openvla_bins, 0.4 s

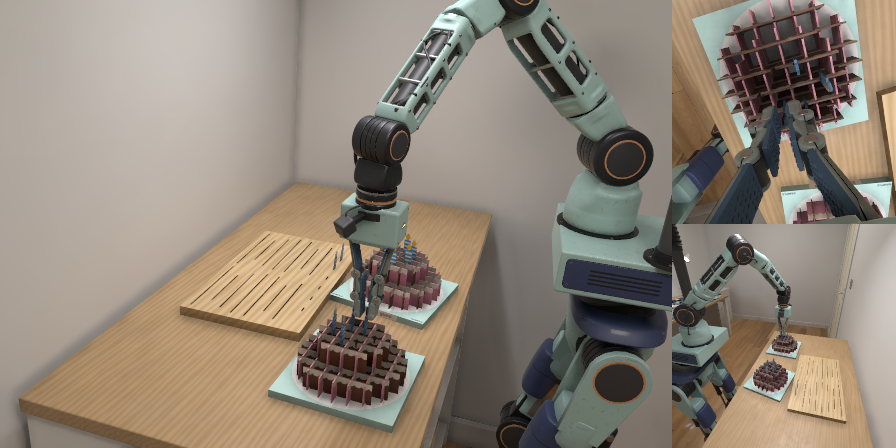R 51 134 1091, -6 92 38, -93 -19 31, 10. Base. Camera 669, 6 -92 -37

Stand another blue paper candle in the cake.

129 101 129 128 128 128 18 128 128 128
